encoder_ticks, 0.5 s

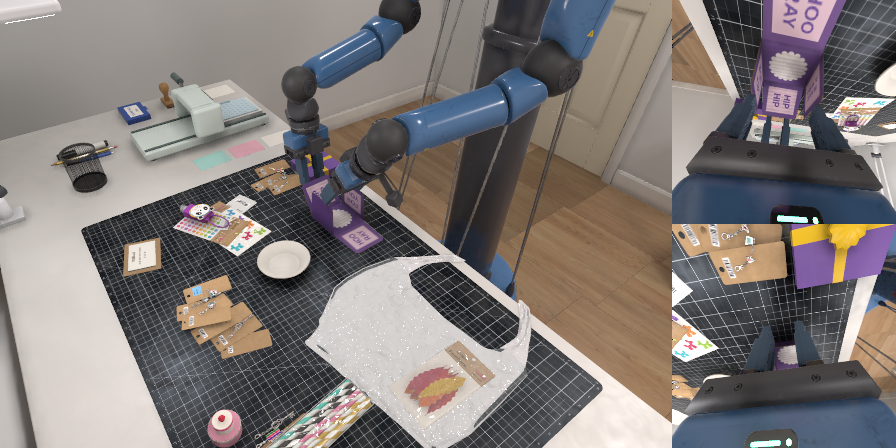R joints -1 -7 88 8 -81 -85, 385 -179 59, 1 13 -99, -100 8 0, 30. L joints -24 2 78 35 -71 -80, 395 -58 93, -5 -57 -82, 100 -9 0, 76. Torso joints 815. Base. Camera 932 541 691, -50 -57 -65, -75 66 -1
2032,1971,3054,2133,1126,1081,30,1775,2072,2936,2448,1241,1137,76,815,0,0,2048

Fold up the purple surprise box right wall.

2058,1975,3031,2340,1149,1014,30,1774,2072,2927,2445,1247,1133,76,815,0,0,2048
